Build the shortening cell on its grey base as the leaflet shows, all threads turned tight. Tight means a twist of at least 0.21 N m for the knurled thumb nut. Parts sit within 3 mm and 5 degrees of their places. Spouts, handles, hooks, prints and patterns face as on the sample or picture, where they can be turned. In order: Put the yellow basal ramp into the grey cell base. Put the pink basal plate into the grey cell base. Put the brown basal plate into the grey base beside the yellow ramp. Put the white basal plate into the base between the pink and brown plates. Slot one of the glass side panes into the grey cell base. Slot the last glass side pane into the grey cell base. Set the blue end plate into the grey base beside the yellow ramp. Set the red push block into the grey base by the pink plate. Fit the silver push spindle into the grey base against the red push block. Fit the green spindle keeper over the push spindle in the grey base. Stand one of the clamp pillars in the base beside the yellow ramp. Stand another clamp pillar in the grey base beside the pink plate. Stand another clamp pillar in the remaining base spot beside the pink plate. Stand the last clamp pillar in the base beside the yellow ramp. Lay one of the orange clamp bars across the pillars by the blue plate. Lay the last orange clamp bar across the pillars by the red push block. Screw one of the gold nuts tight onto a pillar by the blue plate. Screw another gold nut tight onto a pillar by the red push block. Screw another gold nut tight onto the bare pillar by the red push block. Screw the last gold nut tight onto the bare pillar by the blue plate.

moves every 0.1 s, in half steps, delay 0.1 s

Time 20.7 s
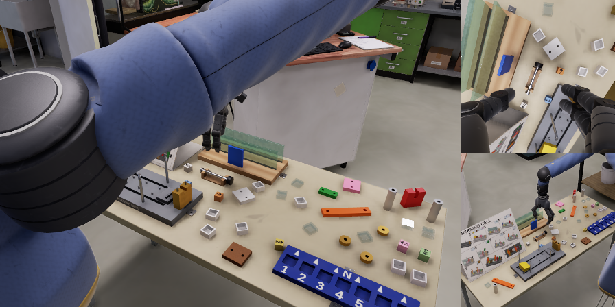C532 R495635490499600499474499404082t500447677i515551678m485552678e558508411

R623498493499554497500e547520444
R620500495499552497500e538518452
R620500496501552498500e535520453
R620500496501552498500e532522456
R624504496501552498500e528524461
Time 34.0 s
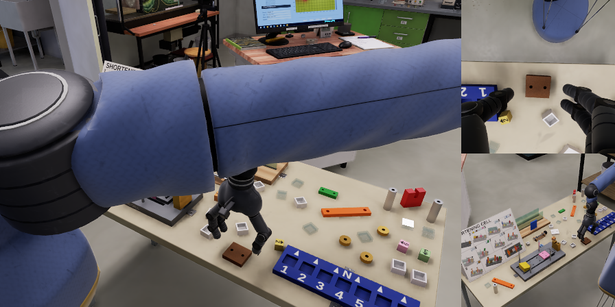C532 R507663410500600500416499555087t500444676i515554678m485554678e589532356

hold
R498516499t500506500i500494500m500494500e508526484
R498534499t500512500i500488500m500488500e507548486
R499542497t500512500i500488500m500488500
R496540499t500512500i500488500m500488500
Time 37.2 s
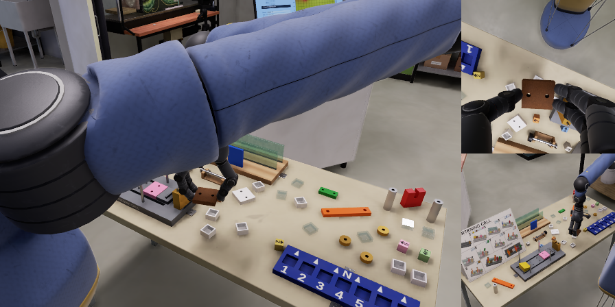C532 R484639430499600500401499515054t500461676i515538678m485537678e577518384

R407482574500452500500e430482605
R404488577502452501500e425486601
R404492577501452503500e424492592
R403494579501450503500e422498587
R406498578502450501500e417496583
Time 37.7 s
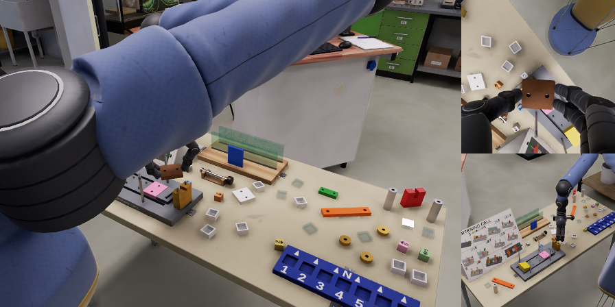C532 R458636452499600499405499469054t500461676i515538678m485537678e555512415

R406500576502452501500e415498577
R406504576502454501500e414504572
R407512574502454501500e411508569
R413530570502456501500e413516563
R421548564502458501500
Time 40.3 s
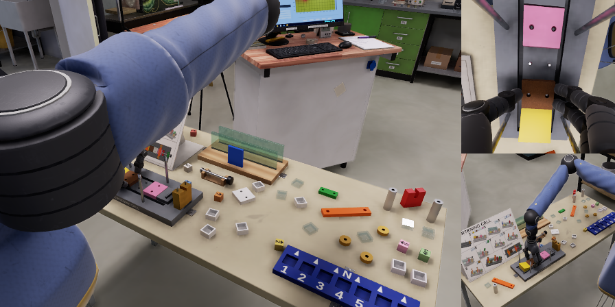C532 R419668485497600500449499414054t500461676i515538678m485537678e511531451

hold
Rt500509499i500493499m500492499
Rt500503500i500497500m500497500
Rt500499500i500501500m500501500
Rt500498500i500502500m500502500
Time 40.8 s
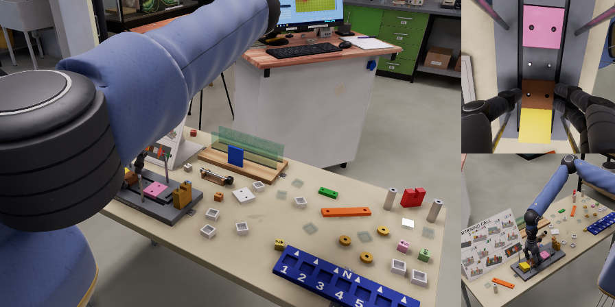C532 R419669485497600500449499414056t500460676i515538678m485538678e511531451

Rt500497500i500504500m500504500
Rt500496500i500504500m500504500
Rt500494500i500507500m500507500
hold
hold
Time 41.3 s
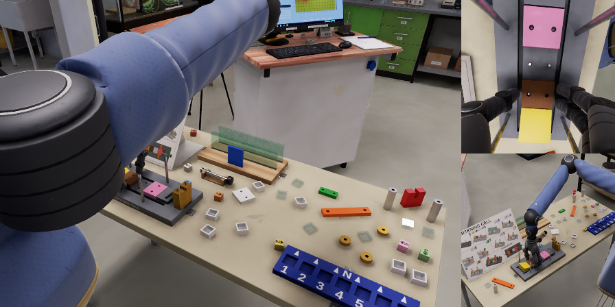C532 R419669485497600500449499414067t500454676i515544678m485544678e511531451

hold
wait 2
R498486499t500492500i500508500m500508500
R501472498
R514452496500494500500
R532436492500488500500
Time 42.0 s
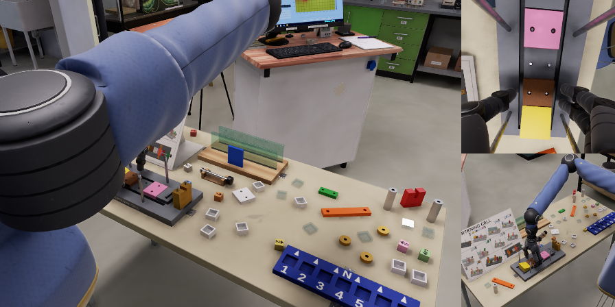C532 R419666485497600500449499414082t500447676i515552678m485551678e512529451

R561430489498482499500e553442463
R585434485498474499500e566438451
R604448485499466497500
R618464483499462497500
R616478483498464499500e580472434
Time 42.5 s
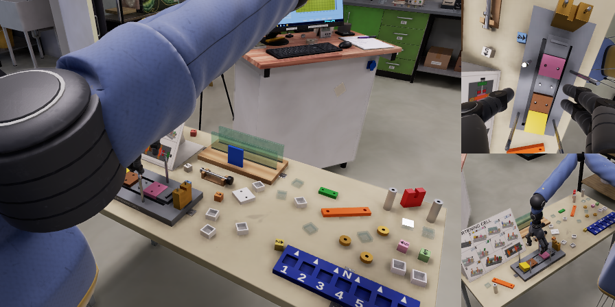C532 R439649482498600500469499405087t500445676i515554678m485554678e528514439

R612488481499466497500
R601492484501468498500
R594496486499470497500
R598498485499468497500e552490446
R603504484501468498500e552490442
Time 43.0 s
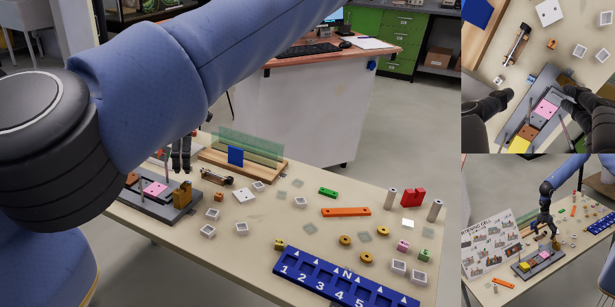C532 R469646478499600498501498400087t500445676i515554678m485554678e547509422

R614510482501464498500e556496437
R621516480499462497500e558512435
R613526484501466498500e562544437
R602540486501468498500e563570439
R574548487501476496500e546574459
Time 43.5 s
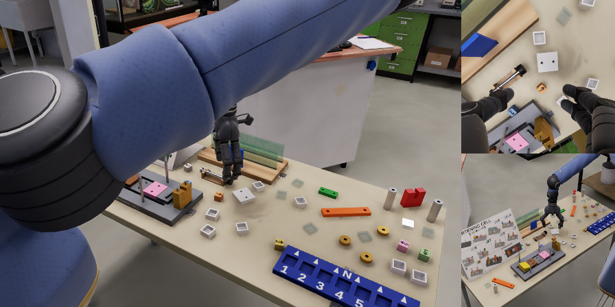C532 R498650474500600498531498405087t500445676i515554678m485554678e564511404

R548550491501484496500
R520538496
R504524499501498498500
R498510499
hold
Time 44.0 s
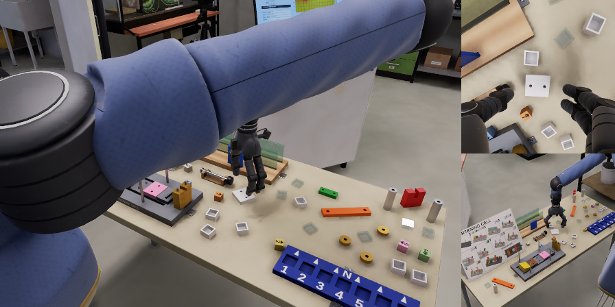C532 R514663472501600498546498411087t500445676i515554678m485554678e570523398

hold
R496514499t500505500i500495500m500496500
R496534499t500512500i500488500m500488500
R496542499t500512500i500488500m500488500
R496540499t500512500i500488500m500488500e502542505
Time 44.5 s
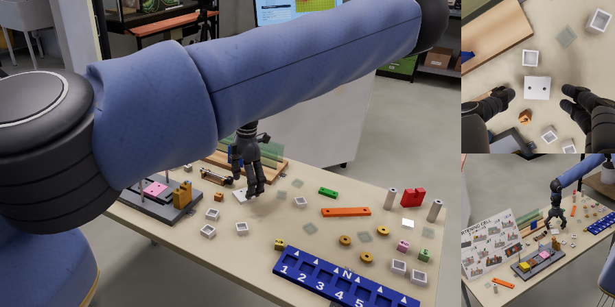C532 R514667472501600498546497411078t500449676i515550678m485550678e570526399

R498532499t500501500i500499500m500499500e507546498
R499524497t500504500i500497500m500497500e505540498
R496512499t500503500i500497500m500497500e503524499
Rt500504500i500495500m500495500
Rt500504500i500495500m500495500
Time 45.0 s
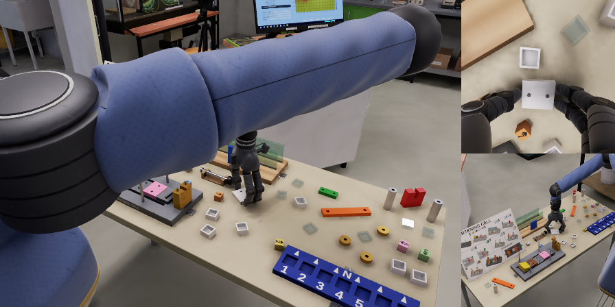C532 R513675472501600498546498411059t500459676i515540678m485540678e571534400

Rt500501500i500499500m500499500
R499502496t500506499i500496499m500496499
Rt500511498i500493499m500493499
Rt500514497i500491498m500491498
hold
Rt500513497i500490498m500490498
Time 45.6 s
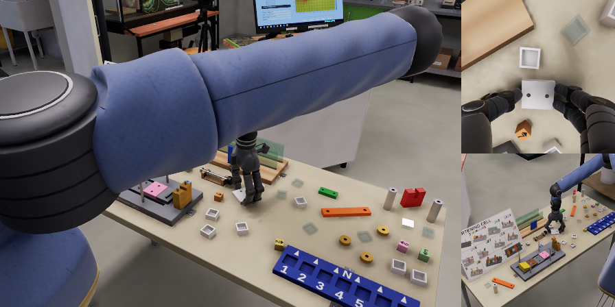C532 R513675472501600499546498411055t500460676i515538678m485538678e571534399

Rt500513498
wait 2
R497490497
R497474497
R494446498
R490418499500502500500
R478398501500508500500
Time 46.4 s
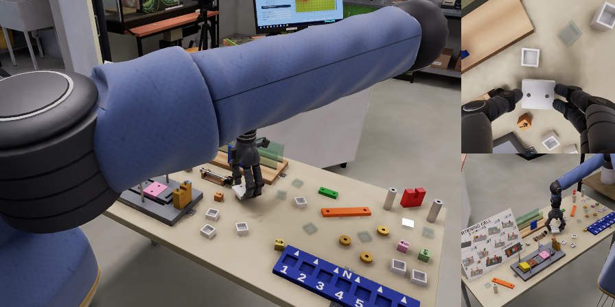C532 R513667472501600498546498411054t500461676i515538678m485538678e572531398

R464388500498512499500e492444499
R442392503498518499500e480444516
R420402504498526499500e474452527
R401422506498534499500e459452545
R385440507498540499500e443444561
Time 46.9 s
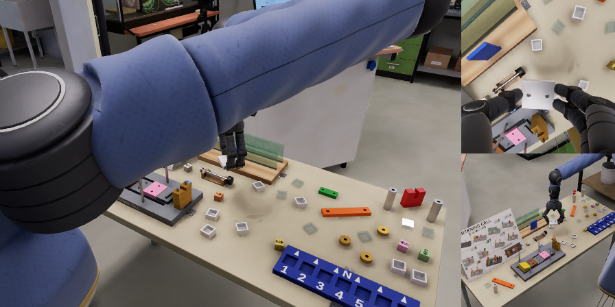C532 R499640473501600499529499404054t500461676i515538678m485538678e569517399

R375458508498542499500e436460571
R373476507499544502500e438484570
R372490509499544502500e437502572
R370496508499546502500e429512577
R368506508500546500500e425518578
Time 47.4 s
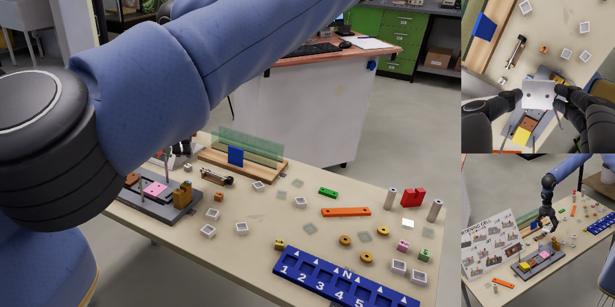C532 R465632475501600498488498401054t500461676i515538678m485538678e551508418

R373516507500544500500e419520576
R384536507500540500500e413504570
R401556506501534503500e422518560
R434576503501524503500e450552546
R461590502501514503500e471572535
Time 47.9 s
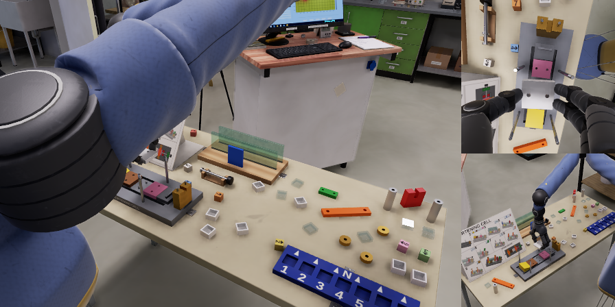C532 R434643477500600498453499412054t500461676i515538678m485538678e526511439

R483590501e483572524
R496578499502502501500e493562514
R499552497e502546507
R499528497e501524503
R498512499
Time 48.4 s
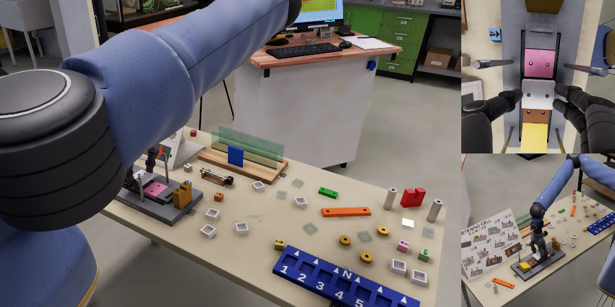C532 R431663478500600498449499414054t500461676i515538678m485538678e521526446

hold
R498496499
hold
R498498499
R498506499501502498500
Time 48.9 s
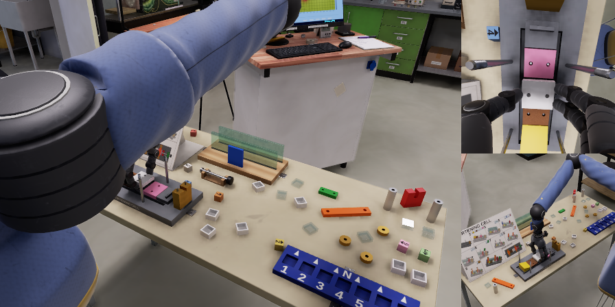C532 R431664478500600499449499414054t500461676i515538678m485538678e521527446

R497514497503502497500
R497514497
R498510499
R498510499
R498512499
